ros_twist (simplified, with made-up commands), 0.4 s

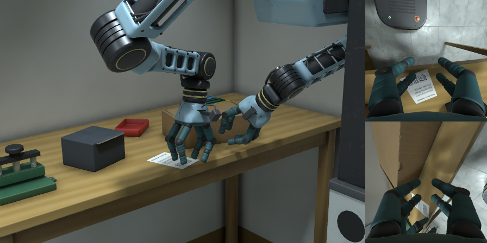R 393 -59 851, 67 23 -71, -67 -23 -71, 20, tips 19 -18 131, 19 18 131, -19 18 131, -19 -18 131. L 354 109 838, -5 17 -98, 0 99 17, 44, tips 18 30 131, 19 -30 131, -19 -29 131, -19 29 131. Base. Camera -599 816 1274, 78 -56 -28, -59 -81 -2

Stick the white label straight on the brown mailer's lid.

right_twist: {linear: {x: 0.000, y: 0.000, z: 0.000}, angular: {x: 0.00, y: 0.00, z: 0.00}}
right_gripper: {position: 0.020}
right_thumb: {thumb_x: 0.000, thumb_y: 0.000, thumb_z: 0.000}
right_index: {index_x: 0.000, index_y: 0.000, index_z: 0.000}
right_middle: {middle_x: 0.000, middle_y: 0.000, middle_z: 0.000}
right_ring: {ring_x: 0.000, ring_y: 0.000, ring_z: 0.000}
left_twist: {linear: {x: -0.001, y: -0.001, z: -0.028}, angular: {x: 0.00, y: 0.00, z: 0.07}}
left_gripper: {position: 0.044}
left_thumb: {thumb_x: 0.000, thumb_y: 0.000, thumb_z: 0.000}
left_index: {index_x: 0.000, index_y: 0.000, index_z: 0.000}
left_middle: {middle_x: 0.000, middle_y: 0.000, middle_z: 0.000}
left_ring: {ring_x: 0.000, ring_y: 0.000, ring_z: 0.000}
cmd_vel: {linear: {x: 0.000, y: 0.000}, angular: {z: 0.000}}
